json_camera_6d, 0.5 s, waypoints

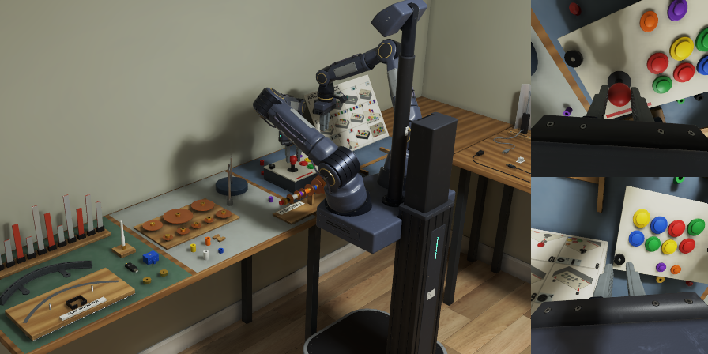R 246 -209 3180, -1 90 44, -53 37 -76, 19. L 110 -73 3039, -1 90 43, 96 -12 27, 33. Base. Camera 1372, 0 -90 -44
{"right": {"position": [0.246, -0.209, 3.180], "rotation": [0.846, 0.238, -0.476, -0.532, 0.367, -0.763], "gripper": 0.019}, "left": {"position": [0.110, -0.073, 3.039], "rotation": [-0.296, -0.416, 0.860, 0.955, -0.122, 0.270], "gripper": 0.033}, "base": [0.000, 0.000, 0.000]}

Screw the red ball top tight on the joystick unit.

{"right": {"position": [0.246, -0.209, 3.180], "rotation": [0.846, 0.238, -0.476, -0.532, 0.368, -0.763], "gripper": 0.019}, "left": {"position": [0.110, -0.073, 3.039], "rotation": [0.092, -0.431, 0.898, 0.996, 0.047, -0.080], "gripper": 0.048}, "base": [0.000, 0.000, 0.000]}
